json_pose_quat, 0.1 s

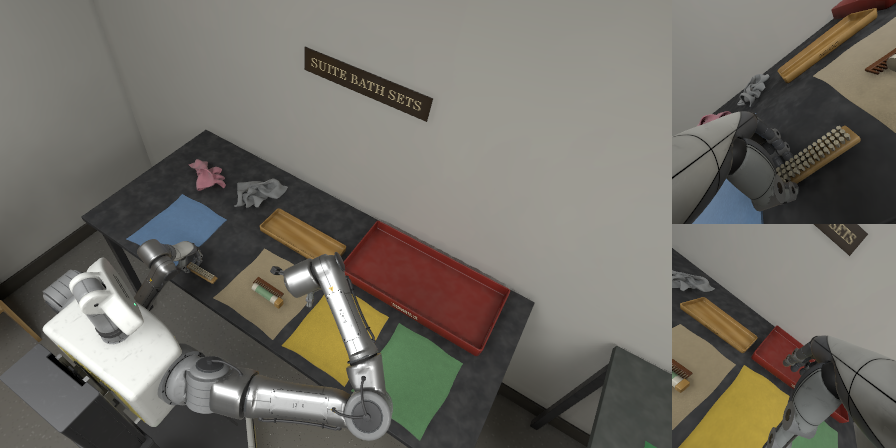R 479 -295 330, 0 0 -100, 100 0 0, 104, tips 9 -10 133, 25 112 135, 7 113 135, -11 113 131. L 451 248 30, 4 0 -100, -100 -3 -4, 25, tips 15 -27 134, 26 -68 135, 7 -68 135, -11 -46 61. Base. Camera -98 -641 1433, 56 30 -77, 53 -85 6
{"right": {"position": [0.479, -0.295, 0.330], "rotation": [0.001, -0.707, -0.707, 0.000], "gripper": 0.104, "thumb": [0.009, -0.010, 0.133], "index": [0.025, 0.112, 0.135], "middle": [0.007, 0.113, 0.135], "ring": [-0.011, 0.113, 0.131]}, "left": {"position": [0.451, 0.248, 0.030], "rotation": [0.014, -0.716, 0.698, -0.012], "gripper": 0.025, "thumb": [0.015, -0.027, 0.134], "index": [0.026, -0.068, 0.135], "middle": [0.007, -0.068, 0.135], "ring": [-0.011, -0.046, 0.061]}, "base": [0.000, 0.000, 0.000]}

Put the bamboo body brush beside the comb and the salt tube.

{"left": {"position": [0.451, 0.248, 0.037], "rotation": [0.013, -0.716, 0.698, -0.013], "gripper": 0.011, "thumb": [0.016, -0.042, 0.130], "index": [0.025, -0.061, 0.133], "middle": [0.007, -0.060, 0.132], "ring": [-0.011, -0.046, 0.060]}}
